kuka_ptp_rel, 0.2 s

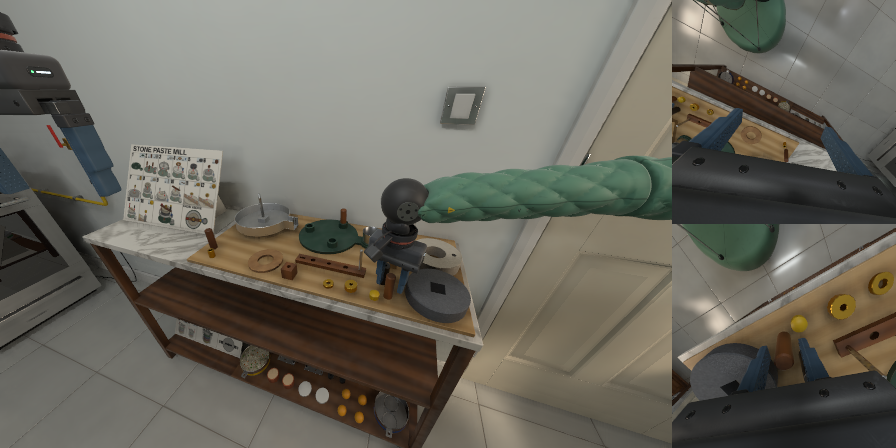R joints 107 44 -101 133 -80 82 -63, 538 -96 59, 0 0 -100, 50 87 0, 41. L joints 156 74 -108 134 136 -110 66, 376 346 354, 0 0 -100, 0 100 0, 110. Torso joints 443. Camera 148 8 446, 86 5 -51, 6 -100 0

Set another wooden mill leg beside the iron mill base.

R: PTP_REL {A1 -0.05, A2 -0.07, A3 -0.04, A4 -0.08, A5 0.05, A6 0.05, A7 -0.05}
R: GRIP(3.6)
